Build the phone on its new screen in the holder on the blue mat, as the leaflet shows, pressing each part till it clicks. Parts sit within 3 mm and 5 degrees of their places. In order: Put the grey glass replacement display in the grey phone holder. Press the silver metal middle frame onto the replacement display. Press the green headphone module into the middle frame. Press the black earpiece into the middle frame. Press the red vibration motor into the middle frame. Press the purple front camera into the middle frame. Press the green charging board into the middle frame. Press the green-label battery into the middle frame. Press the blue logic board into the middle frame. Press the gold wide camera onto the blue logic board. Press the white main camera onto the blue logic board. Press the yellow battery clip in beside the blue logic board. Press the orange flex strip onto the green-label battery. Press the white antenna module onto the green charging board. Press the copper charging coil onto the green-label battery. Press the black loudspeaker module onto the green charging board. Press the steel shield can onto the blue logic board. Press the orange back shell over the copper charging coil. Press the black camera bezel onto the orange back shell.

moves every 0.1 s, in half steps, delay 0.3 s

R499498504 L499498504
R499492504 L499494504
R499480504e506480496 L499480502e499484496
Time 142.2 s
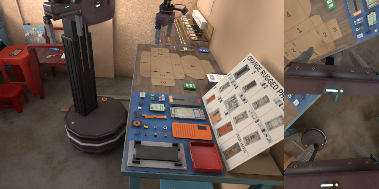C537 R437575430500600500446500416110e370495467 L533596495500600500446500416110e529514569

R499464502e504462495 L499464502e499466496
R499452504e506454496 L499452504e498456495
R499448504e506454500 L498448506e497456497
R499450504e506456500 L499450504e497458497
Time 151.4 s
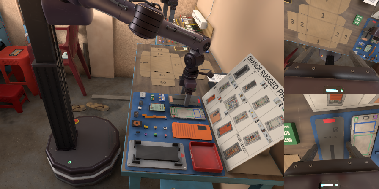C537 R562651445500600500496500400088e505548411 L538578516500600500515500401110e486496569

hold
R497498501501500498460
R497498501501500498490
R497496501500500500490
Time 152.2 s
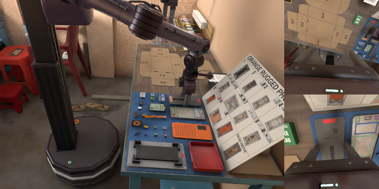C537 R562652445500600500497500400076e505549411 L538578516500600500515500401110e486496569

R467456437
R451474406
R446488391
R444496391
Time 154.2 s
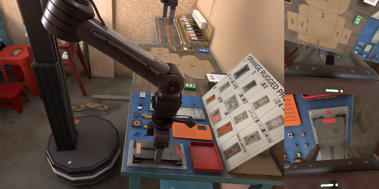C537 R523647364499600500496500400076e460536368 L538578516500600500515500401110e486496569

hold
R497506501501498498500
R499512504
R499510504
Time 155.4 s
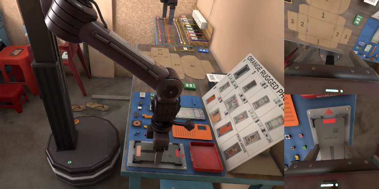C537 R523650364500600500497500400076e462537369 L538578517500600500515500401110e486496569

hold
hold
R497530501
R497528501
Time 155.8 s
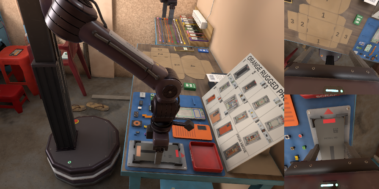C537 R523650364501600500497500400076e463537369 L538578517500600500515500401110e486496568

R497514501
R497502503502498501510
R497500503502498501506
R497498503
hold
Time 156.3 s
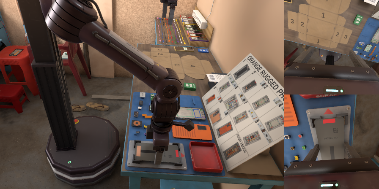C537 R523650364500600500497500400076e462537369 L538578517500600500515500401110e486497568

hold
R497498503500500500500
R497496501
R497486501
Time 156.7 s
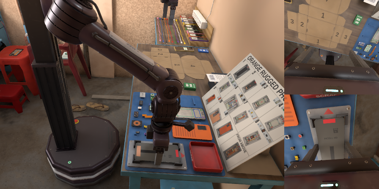C537 R523650364500600500497500400082e462537369 L538578516500600500515500401110e486496569

R499474504500500500506
R510460520
R525454543
R546468574e544502514
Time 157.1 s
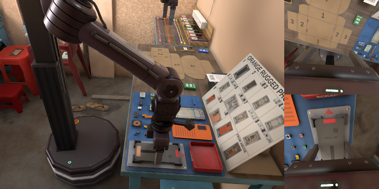C537 R523648364500600500497500400082e461536369 L538578516500600500515500401110e486496569

R564488600
R573496609
R569500610
R569498610
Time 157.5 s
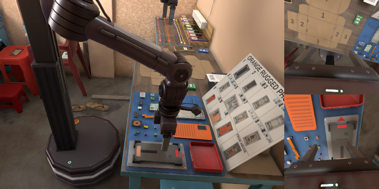C537 R530641376500600500497500400088e463535369 L538578516500600500515500401110e486496569

R568496607
R565496604
R562502599e575512576
R548516579
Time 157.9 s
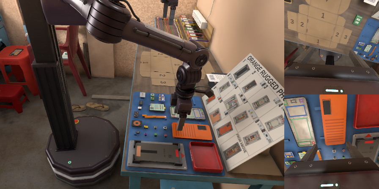C537 R547641400500600500497500400088e481539378 L539578516500600500515500401110e486496569

R534530555
R516532527
R503526510
R496514501
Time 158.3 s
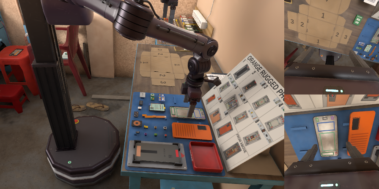C537 R560644419500600500497500400088e496543393 L539578517500600500515500401110e486496569

hold
hold
hold
R497506501500502500500
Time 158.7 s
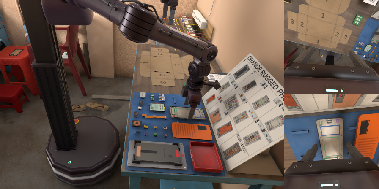C537 R561649421500600500497500400088e499546398 L538578516500600500515500401110e486496569

R497512501
R496510501
R496504501500500500460
R497500501498500499460
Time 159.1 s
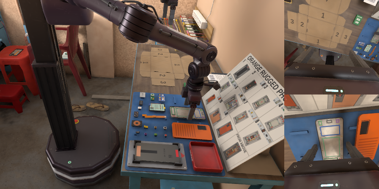C537 R561650421500600500496500400088e499547398 L538578517500600500515500401110e486496569

R497498501498500499460
hold
R497496503500500500460
R497498503501500498490
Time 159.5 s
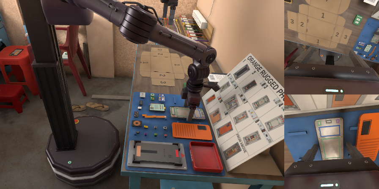C537 R561651421500600500496500400088e499547399 L538578516500600500515500401110e486496569

R497496501501500498490
R496486499500500500490
R496472499
R486456486
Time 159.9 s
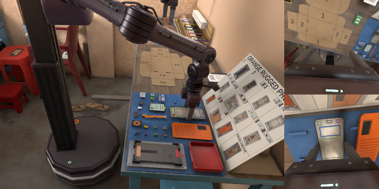C537 R561651421500600500496500400076e499547399 L538578516500600500515500401110e486496569

R474446467
R452460432
R434482406
R423494394
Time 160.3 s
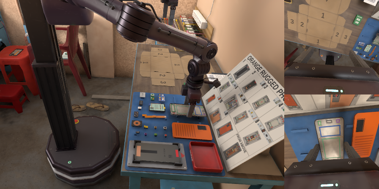C537 R560645419500600500496500400076e497545395 L539578517500600500515500401110e486496569

R425496395
R427498395
R427500395
R428498398
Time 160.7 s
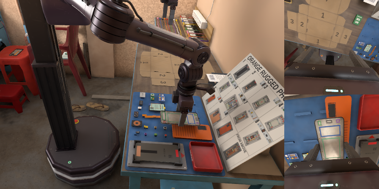C537 R545641398500600500496500400076e483540380 L538578516500600500515500401110e486496569

R432500405
R445508423
R459518443
R479524471
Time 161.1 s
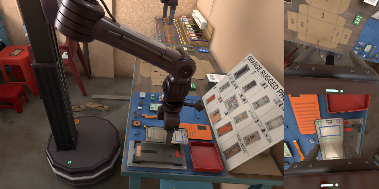C537 R530641375500600500496500400076e466536370 L538578517500600500515500401110e486496569

R493524491
R497512501
hold
hold
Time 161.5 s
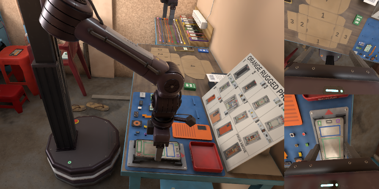C537 R523646364500600500496500400076e459535368 L538578516500600500515500401110e486496569

R497498501
hold
R499500502
R499502502
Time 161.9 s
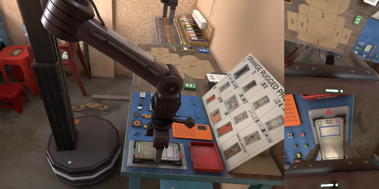C537 R522647364500600500496500400076e460535368 L538578516500600500515500401110e486496569

R497504501
R497504501
R497506501
R497510501
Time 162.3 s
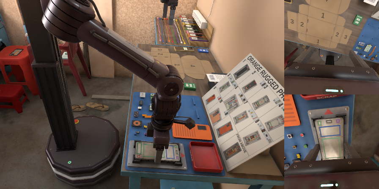C537 R523648364500600500496500400076e460536368 L538578516500600500515500401110e486496569

R497516501
R497522501
R497528501
R497534501
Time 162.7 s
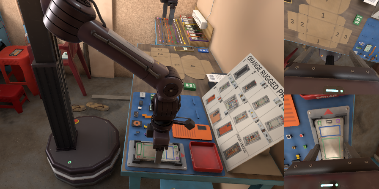C537 R523648364500600500496500400076e461536369 L538578517500600500515500401110e486496569

R497536501
hold
hold
R497518501
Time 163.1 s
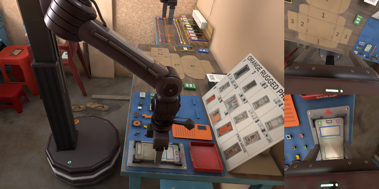C537 R523649364501600500496500400076e462537369 L538578517500600500515500401110e486496568

R497504503502500501510
R497500503500500500506
hold
hold
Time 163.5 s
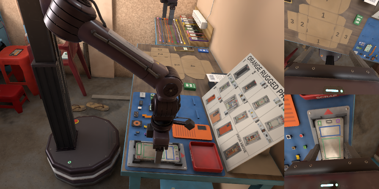C537 R523649364500600500496500400076e462537369 L538578517500600500515500401110e486497568

hold
hold
R496494501
R496484501
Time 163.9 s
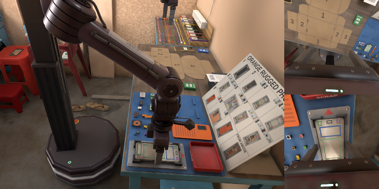C537 R523649364500600500496500400082e461536369 L538578516500600500515500401110e486496569

R498476506500500500460
R497474526500500500460
R496474552500500500460
R497484573500500500467
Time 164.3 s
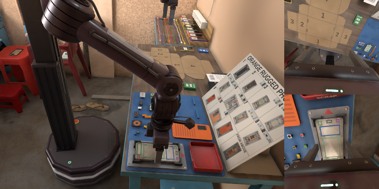C537 R522647364500600500496500400075e460536368 L538578516500600500515500401110e486496569

R496496588
R496510577
R497520554e527508508
R498524529e524508509
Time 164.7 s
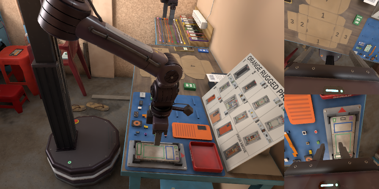C537 R522643376500600500496500400042e459534368 L538578517500600500515500401110e486496569

R499520510e519508507
R495512502e511504504
R497502501
hold
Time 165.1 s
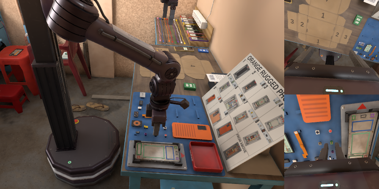C537 R522648386500600500496500400020e462536369 L538578517500600500515500401110e486496569

hold
R499504502500498500500
R499512502
R497510501
R497504501
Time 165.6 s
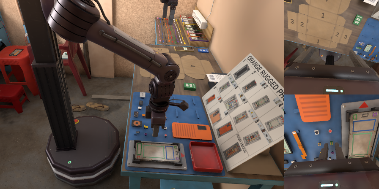C537 R522649386500600500496500400020e463536369 L538578516500600500515500401110e486496569

R497500501
hold
R497498501500500500487
hold
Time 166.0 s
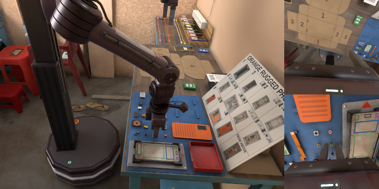C537 R522651386500600500497500400020e464537370 L538578516500600500515500401110e486496569

hold
hold
hold
hold
R497498501500500500497
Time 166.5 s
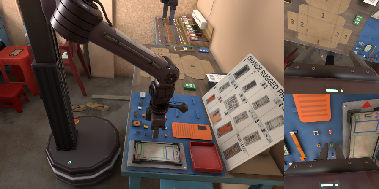C537 R522651386500600500496500400019e464537370 L538578516500600500515500401110e486496569

hold
R499496502
R499486502
R500474500
R511462487
R525456471
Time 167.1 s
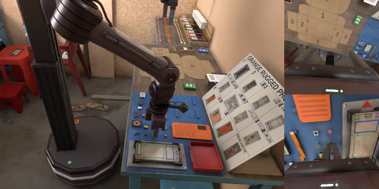C537 R522651386500600501496500400008e464537370 L538578516500600500515500401110e486496569

R547470451
R562490439
R561500443
R547506457
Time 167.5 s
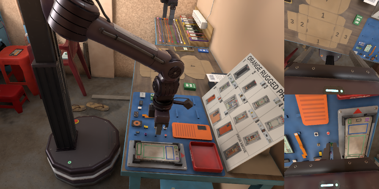C537 R525644383500600500496500400008e463535369 L538578517500600500515500401110e486496569

R523514477
R505516491
R496510499
R496502501
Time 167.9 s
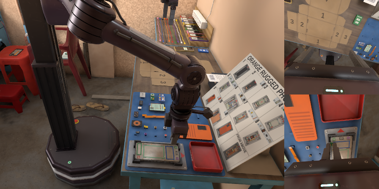C537 R538644371499600501496501400008e473538374 L539578516500600500515500401110e486496569

hold
hold
R499500502
R497504501
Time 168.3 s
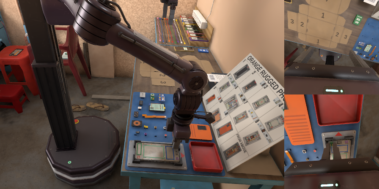C537 R539646369500600501497501400008e475540375 L538578516500600500515500401110e486496569

R497504503
R497504503
R497506501
R497506501
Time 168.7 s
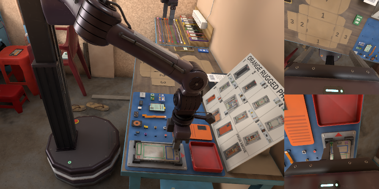C537 R539647369500600501496500400008e475540375 L538578516500600500515500401110e486496569

R497510501
R497512501
R497512501
R497512501500500500500
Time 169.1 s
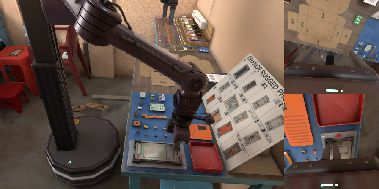C537 R539648369500600500496500400008e475540375 L538578517500600500515500401110e486496569

hold
hold
R497506501
R497500501500500500504
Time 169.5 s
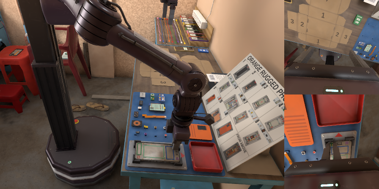C537 R539648369500600500496500400008e475541375 L538578517500600500515500401110e486496568

hold
hold
hold
hold
hold
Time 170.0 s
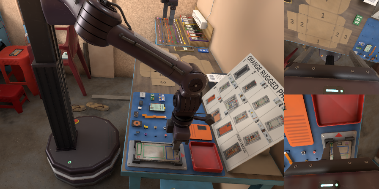C537 R539648369500600501496501400008e475540375 L538578516500600500515500401110e486496568

R497498503
R497488503
R494476506498496499514
R480470514498478499500
R461472524500456500500
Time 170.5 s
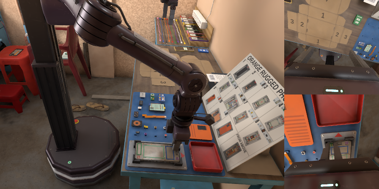C537 R539648369500600501496501400012e475540375 L538578516500600500515500401110e486496569

R449484530500442500500
R443494535500434500500
R442498537500428500500
R442498537500422500500
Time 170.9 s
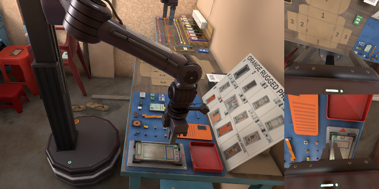C537 R534642373500600500519500402012e469537372 L538578516500600500515500401110e486496569

R442500538500418500500
R442500538500416500500
R442498537500420500500
R442500537500426500500
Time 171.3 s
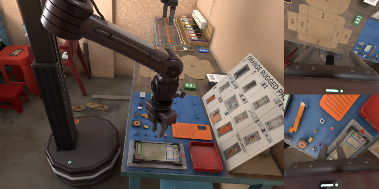C537 R521642381500600500570500428026e460534368 L538578516500600500515500401110e486496569

R447512534500432500500
R458524527500440500500
R475526516500456500500
R489522507500472500500
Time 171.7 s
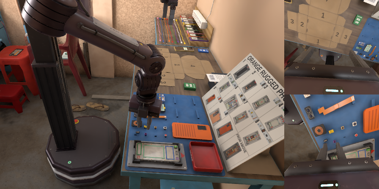C537 R509643389501600500598499480026e452532366 L538578516500600500515500401110e486496569

R497512501500486500500
hold
hold
R497498501
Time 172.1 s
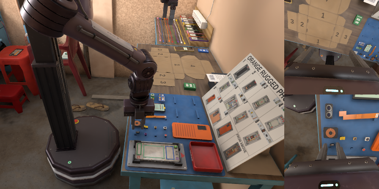C537 R505649392500600500599500510026e452532366 L538578516500600500515500401110e486496569

R497500501
R497506501
R500512500
R500516500
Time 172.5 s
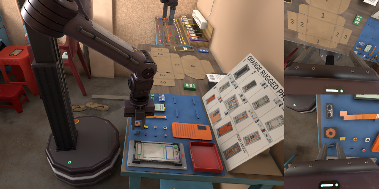C537 R505649392500600500599500510026e452532366 L538578516500600500515500401110e486496569

R497514501
R497510503
R497504501500500500484
R497500501
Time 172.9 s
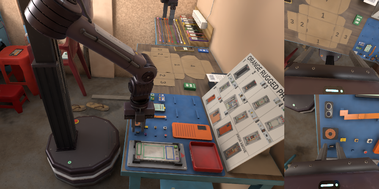C537 R505652391500600500599500510026e453533366 L538578516500600500515500401110e486496569

hold
hold
hold
hold
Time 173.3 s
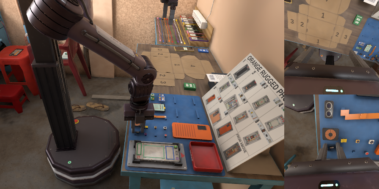C537 R505653392500600500599500510021e454534367 L538578516500600500515500401110e486496569

R497496501500500500495
R497486501
R500474500500496500500
R510458491500476500500
R524448481500454500500
R545458463500440500500
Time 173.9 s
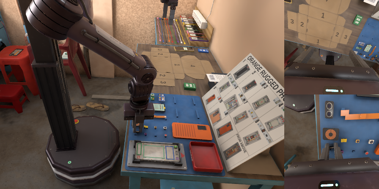C537 R505652392500600500599500510014e454533366 L538578516500600500515500401110e486496569

R565478445500432500500
R575490438500424500500
R578496437498420499500
R575498438498420499500
